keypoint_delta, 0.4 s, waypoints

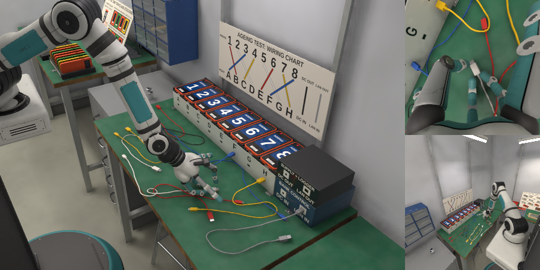R 14 834 922, 64 77 7, -76 64 -8, 32, tips 0 -24 147, 113 -37 129, 14 19 147, -14 19 147, -113 -37 129. Base. Camera 861, -1 57 82, 100 1 0

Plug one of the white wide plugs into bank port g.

R498505500495504499505495500t500504499i501500500m498498499r502497500l501500500 B500500500
